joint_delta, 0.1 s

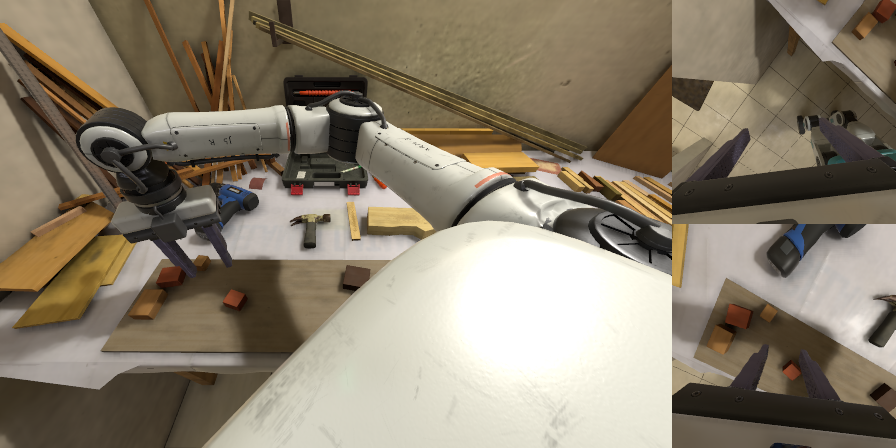R joints 89 21 -85 86 -90 96 91, 489 -74 81, -1 -1 -100, -44 -90 1, 57. L joints 115 74 -83 120 113 -112 51, 330 330 225, 1 0 -100, 0 -100 0, 128. Torso joints 360. Base. Camera 125 -59 461, 48 -51 -71, -73 -68 0

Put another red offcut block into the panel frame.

R505404496346488489494500 L500501500500500500499500 B500500500
